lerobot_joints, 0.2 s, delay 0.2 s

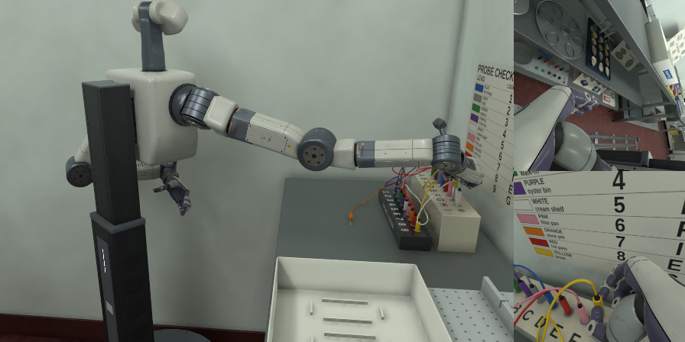R joints 58 52 37 27 43 -71 -12, 584 -742 175, 49 50 -71, 75 -65 6, 2, tips 18 34 106, 18 57 108, 7 45 63, -10 43 55, -22 42 50. L joints -35 16 -11 125 79 -93 18, 98 27 14, -83 -56 -3, -51 73 46, 96, tips 15 12 123, 21 -106 124, 4 -106 125, -13 -107 122, -28 -104 102. Torso joints 769. Base. Camera -656 -1246 591, 64 70 -31, 74 -67 1
{"right_j1.pos": 57.5, "right_j2.pos": 52.2, "right_j3.pos": 36.8, "right_j4.pos": 26.8, "right_j5.pos": 42.8, "right_j6.pos": -70.6, "right_j7.pos": -12.3, "right_grip.pos": 2, "right_thumb_x.pos": 18.4, "right_thumb_y.pos": 33.8, "right_thumb_z.pos": 106.4, "right_index_x.pos": 18.4, "right_index_y.pos": 57.3, "right_index_z.pos": 107.9, "right_middle_x.pos": 6.5, "right_middle_y.pos": 44.7, "right_middle_z.pos": 62.5, "right_ring_x.pos": -10.1, "right_ring_y.pos": 43.0, "right_ring_z.pos": 55.4, "right_little_x.pos": -22.1, "right_little_y.pos": 42.0, "right_little_z.pos": 50.4, "left_j1.pos": -34.6, "left_j2.pos": 16.2, "left_j3.pos": -11.4, "left_j4.pos": 124.9, "left_j5.pos": 78.7, "left_j6.pos": -92.8, "left_j7.pos": 17.8, "left_grip.pos": 100, "left_thumb_x.pos": 15.0, "left_thumb_y.pos": 12.0, "left_thumb_z.pos": 123.1, "left_index_x.pos": 21.1, "left_index_y.pos": -105.6, "left_index_z.pos": 124.2, "left_middle_x.pos": 4.0, "left_middle_y.pos": -106.2, "left_middle_z.pos": 125.3, "left_ring_x.pos": -12.6, "left_ring_y.pos": -106.9, "left_ring_z.pos": 121.5, "left_little_x.pos": -28.2, "left_little_y.pos": -104.4, "left_little_z.pos": 102.2, "t1.pos": 769.2, "forward.pos": 0.0, "left.pos": 0.0, "turn_left.pos": 0.0}

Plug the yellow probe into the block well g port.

{"right_j1.pos": 57.0, "right_j2.pos": 52.1, "right_j3.pos": 37.3, "right_j4.pos": 25.4, "right_j5.pos": 43.3, "right_j6.pos": -69.5, "right_j7.pos": -13.7, "right_grip.pos": 0, "right_thumb_x.pos": 19.2, "right_thumb_y.pos": 43.2, "right_thumb_z.pos": 101.0, "right_index_x.pos": 20.3, "right_index_y.pos": 48.0, "right_index_z.pos": 102.6, "right_middle_x.pos": 6.5, "right_middle_y.pos": 44.6, "right_middle_z.pos": 62.6, "right_ring_x.pos": -10.3, "right_ring_y.pos": 43.0, "right_ring_z.pos": 55.1, "right_little_x.pos": -21.4, "right_little_y.pos": 41.2, "right_little_z.pos": 50.9, "left_j1.pos": -34.5, "left_j2.pos": 16.2, "left_j3.pos": -11.5, "left_j4.pos": 124.9, "left_j5.pos": 78.7, "left_j6.pos": -92.8, "left_j7.pos": 17.8, "left_grip.pos": 100, "left_thumb_x.pos": 15.0, "left_thumb_y.pos": 12.0, "left_thumb_z.pos": 123.1, "left_index_x.pos": 21.1, "left_index_y.pos": -105.6, "left_index_z.pos": 124.2, "left_middle_x.pos": 4.0, "left_middle_y.pos": -106.2, "left_middle_z.pos": 125.3, "left_ring_x.pos": -12.6, "left_ring_y.pos": -106.9, "left_ring_z.pos": 121.5, "left_little_x.pos": -28.2, "left_little_y.pos": -104.3, "left_little_z.pos": 102.2, "t1.pos": 769.2, "forward.pos": 0.0, "left.pos": 0.0, "turn_left.pos": 0.0}
